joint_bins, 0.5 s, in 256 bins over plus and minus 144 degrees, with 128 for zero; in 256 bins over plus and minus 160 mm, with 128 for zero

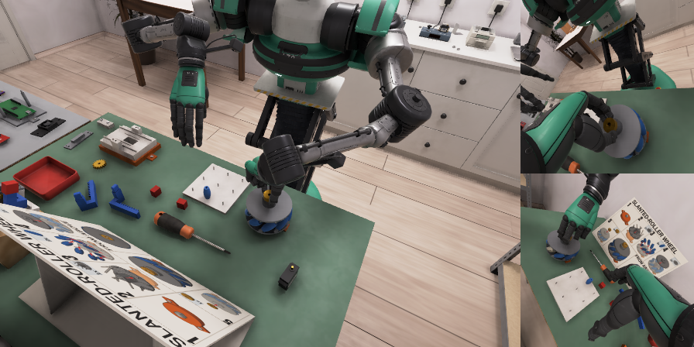R joints 73 54 -57 129 60 -82 43, 453 -102 987, 0 0 -100, 91 42 0, 96, tips 15 -12 123, 21 106 124, 4 106 125, -13 107 122, -28 104 102. L joints 81 25 -66 63 105 -109 -103, 514 118 915, 0 0 -100, 81 58 0, 22, tips 15 -28 124, 23 -65 125, 6 -65 126, -10 -40 63, -21 -39 57. Torso joints 230. Base. Camera 935 265 1408, -66 -28 -69, -42 91 4

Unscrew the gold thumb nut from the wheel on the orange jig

128 128 128 128 128 128 128 255 128 128 128 128 128 128 128 128 128 128 128 128 128 128 128 121 142 132 147 127 151 163 19 128 128 128 128 128 128 128 128 128 128 127 125 128 128 125 128 128 128 128
